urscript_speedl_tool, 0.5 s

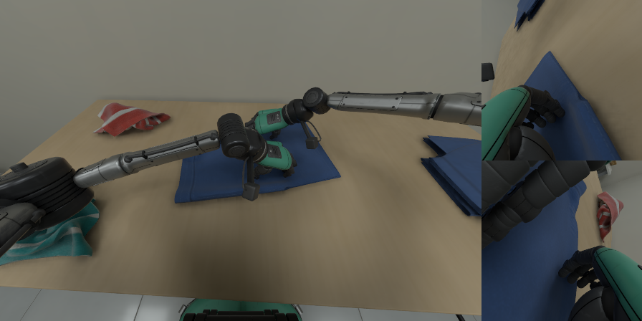R 71 378 442, -10 88 46, -99 -5 -11, 70, tips 14 4 124, 21 89 125, 4 89 125, -13 90 122, -27 90 109. L 90 379 278, -1 96 26, -99 3 -13, 70, tips 15 -4 124, 21 -89 125, 3 -89 125, -13 -90 121, -27 -88 109. Base. Head 0 35. Camera 1196, 0 75 66, 100 0 0

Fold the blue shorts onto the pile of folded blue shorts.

speedl(in_tool([0.000, 0.000, 0.000, 0.00, 0.00, 0.00]), a=5) # right
rq_move(141) # right
set_thumb([0.000, 0.037, -0.002]) # right
set_index([0.000, -0.025, 0.000]) # right
set_middle([0.000, -0.014, -0.002]) # right
set_ring([0.000, -0.020, 0.000]) # right
set_little([-0.001, -0.019, 0.001]) # right
speedl(in_tool([0.001, 0.000, 0.000, 0.00, 0.00, 0.00]), a=5) # left
rq_move(152) # left
set_thumb([0.003, -0.045, -0.002]) # left
set_index([-0.001, 0.025, 0.000]) # left
set_middle([0.001, 0.017, 0.000]) # left
set_ring([0.002, 0.018, 0.000]) # left
set_little([0.000, 0.019, 0.003]) # left
set_base([0.000, 0.000, 0.000])
set_head([0.00, 0.00])
